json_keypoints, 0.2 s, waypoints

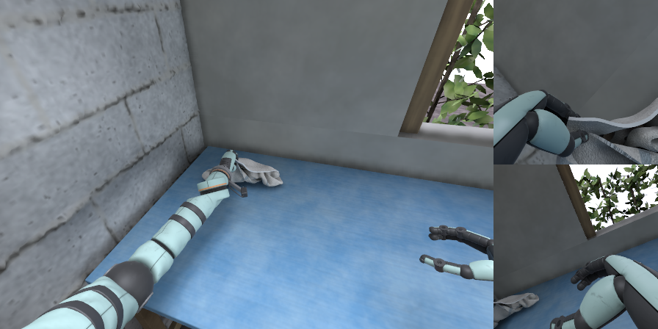R 464 -158 1042, 35 87 -34, 93 -37 0, 51, tips 12 7 105, 18 71 105, 3 71 105. L 752 318 914, 73 13 -68, -66 -12 -74, 1, tips 14 -36 102, 18 -49 105, 4 -50 104. Base. Head 20 29. Camera 147 31 1384, 75 30 -58, 34 -94 -4
{"right": {"points": [421.2, -262.8, 1083.2, 430.7, -145.0, 1042.0, 496.6, -171.7, 1042.3], "thumb": [12.5, 7.4, 104.8], "index": [18.0, 70.8, 105.4], "middle": [3.3, 71.2, 105.4]}, "left": {"points": [664.9, 302.7, 994.8, 745.1, 316.8, 906.1, 759.0, 319.2, 921.4], "thumb": [13.7, -36.0, 102.4], "index": [17.7, -48.6, 105.3], "middle": [4.0, -50.3, 104.2]}, "base": [0.0, 0.0, 0.000], "head": [0.352, 0.500]}

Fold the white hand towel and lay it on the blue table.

{"right": {"points": [421.2, -262.7, 1083.3, 430.6, -144.9, 1042.0, 496.8, -171.7, 1042.3], "thumb": [12.5, 7.1, 104.8], "index": [18.0, 70.5, 105.4], "middle": [3.3, 71.4, 105.4]}, "left": {"points": [666.2, 300.6, 1014.9, 749.1, 314.2, 928.6, 762.0, 316.2, 943.7], "thumb": [18.7, -69.9, 79.3], "index": [15.9, -20.5, 89.2], "middle": [4.1, -38.3, 98.2]}, "base": [0.3, 0.1, 0.000]}
